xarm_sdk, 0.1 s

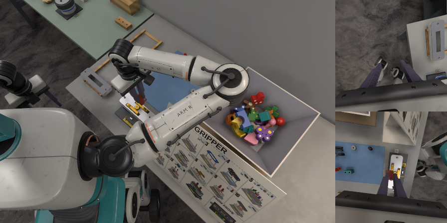R 327 -240 168, 1 0 -100, -69 72 -1, 16. L 319 140 119, 0 0 -100, 67 -74 0, 70. Base. Camera -83 -388 900, 42 5 -90, -2 -100 -7
right.set_servo_cartesian([327.2, -239.9, 168.4, -179.7, 0.5, -136.1])
right.set_gripper_position(106)
left.set_servo_cartesian([319.1, 140.1, 119.3, -179.9, 0.1, 41.9])
left.set_gripper_position(463)
base.move(0.0, 0.0, 0.0)

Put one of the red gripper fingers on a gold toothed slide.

right.set_servo_cartesian([304.4, -237.6, 168.4, -179.9, 0.1, -134.6])
right.set_gripper_position(2)
left.set_servo_cartesian([319.3, 140.2, 119.3, -179.9, 0.0, 41.9])
base.move(0.0, -0.1, 0.0)
